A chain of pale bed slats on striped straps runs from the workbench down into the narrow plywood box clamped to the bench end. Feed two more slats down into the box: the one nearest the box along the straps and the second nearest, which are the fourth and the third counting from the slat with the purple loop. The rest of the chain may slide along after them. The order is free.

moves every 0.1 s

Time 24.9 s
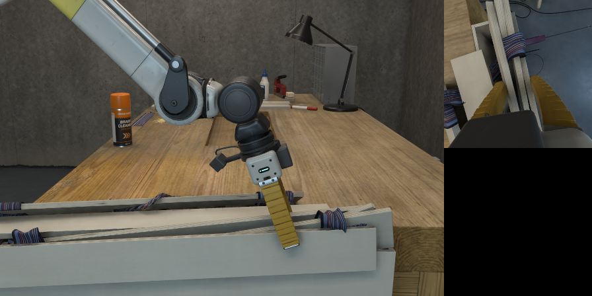C514 R532587444534594498493501400056e421467460

hold
hold
hold
hold
hold
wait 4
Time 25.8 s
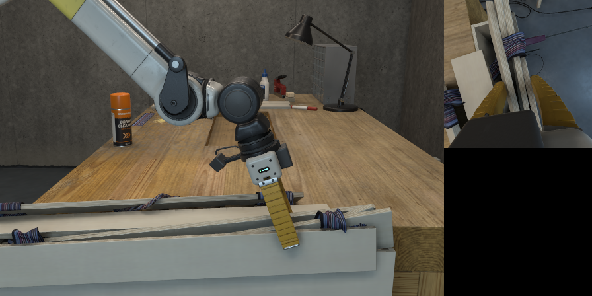C514 R531587444534594498492501400056e421467460

hold
hold
hold
hold
hold
hold
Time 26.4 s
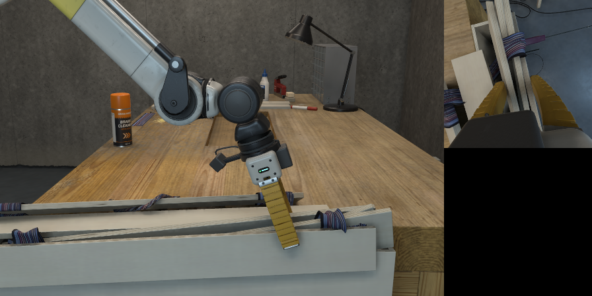C514 R531587444534594498492501400056e421467460

hold
hold
hold
hold
hold
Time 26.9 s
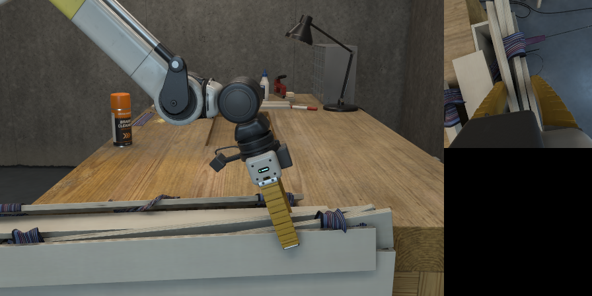C514 R531587444534594498492500400056e421467460

hold
hold
hold
hold
hold
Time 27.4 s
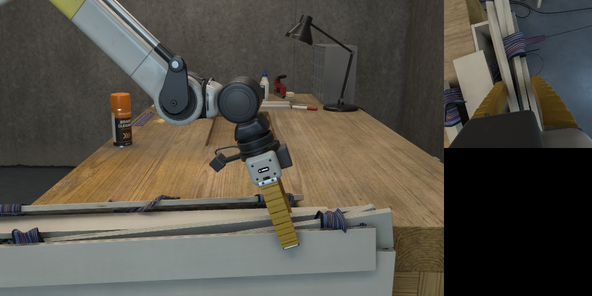C514 R531587444534594498492500400056e421467460

R495503503
R496509503
R497513503
R498517502500500501514
R498515503
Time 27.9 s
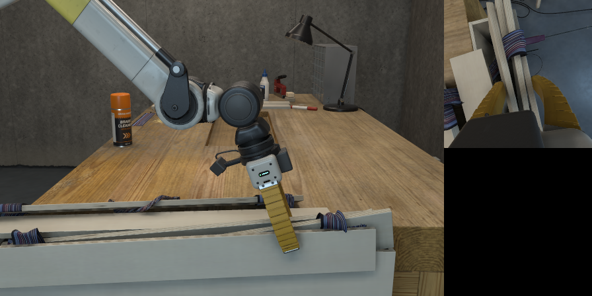C514 R531589443534594496493499400060e422469460

R498512503
hold
hold
hold
hold
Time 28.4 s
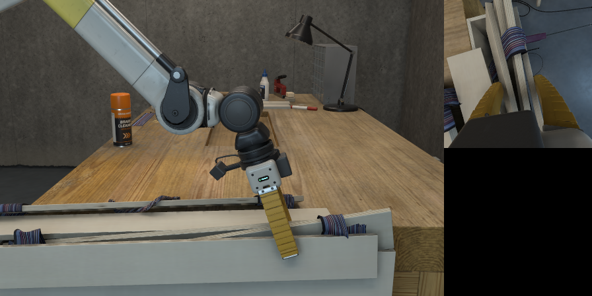C514 R531592444533594497493499400070e423471460

hold
hold
hold
hold
hold
